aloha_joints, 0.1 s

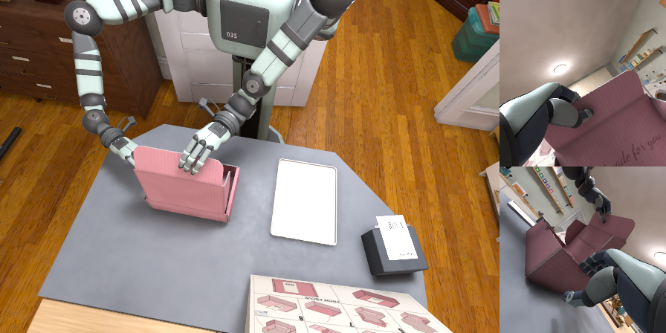R joints 93 47 40 79 -42 -31 -85, 567 -153 59, 29 62 -73, 30 66 69, 50, tips 13 8 104, 17 72 105, 3 70 105, -11 71 102. L joints 136 3 28 112 6 68 -2, 607 12 246, 77 -37 -52, -58 -6 -81, 0, tips 16 -37 103, 17 -48 106, 4 -45 106, -11 -43 103. Torso joints 742. Base. Camera 844 199 765, -46 -9 -88, -28 96 5
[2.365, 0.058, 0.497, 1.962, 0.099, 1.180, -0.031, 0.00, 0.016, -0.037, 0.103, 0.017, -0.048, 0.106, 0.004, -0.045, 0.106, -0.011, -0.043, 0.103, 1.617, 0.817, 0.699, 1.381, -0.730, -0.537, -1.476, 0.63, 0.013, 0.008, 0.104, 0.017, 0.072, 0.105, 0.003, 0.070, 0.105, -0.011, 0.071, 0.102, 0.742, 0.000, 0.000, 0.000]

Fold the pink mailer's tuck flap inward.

[2.278, -0.085, 0.355, 1.902, -0.017, 1.361, -0.023, 0.00, 0.014, -0.045, 0.100, 0.017, -0.037, 0.102, 0.004, -0.039, 0.103, -0.010, -0.039, 0.102, 1.613, 0.807, 0.693, 1.370, -0.714, -0.541, -1.472, 0.44, 0.013, 0.008, 0.104, 0.017, 0.052, 0.102, 0.003, 0.070, 0.105, -0.011, 0.071, 0.102, 0.741, 0.000, 0.000, 0.000]
